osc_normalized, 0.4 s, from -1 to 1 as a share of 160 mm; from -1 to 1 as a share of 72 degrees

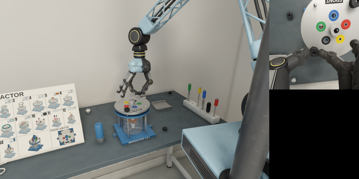R 519 314 206, -6 4 -100, -5 100 5, 17, tips 0 -21 175, 30 94 177, 0 19 177, -30 106 172. Base. Camera -278 473 535, 92 -15 -37, -18 -98 -4

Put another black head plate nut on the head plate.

[-0.001, -0.001, -0.081, 0.005, 0.002, 0.000, 0.96, 0.000, 0.000, 0.000, 0.000, 0.000, 0.000, 0.000, 0.000, 0.000, 0.000, 0.000, 0.000, 0.000, 0.000, 0.000]
